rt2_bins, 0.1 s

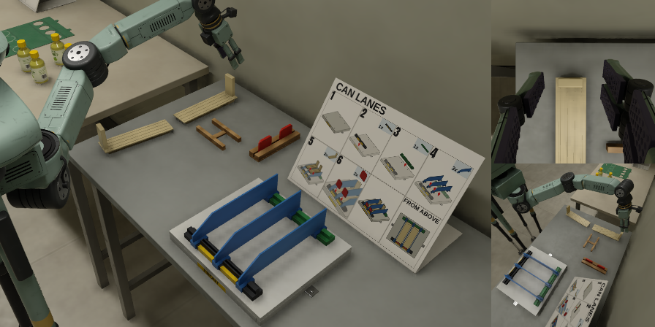R 934 176 155, 42 0 -91, 0 -100 0, 58. Base. Camera -15 -959 966, 51 57 -64, 75 -66 1

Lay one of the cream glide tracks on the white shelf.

0 128 128 128 128 128 128 132 128 128 128
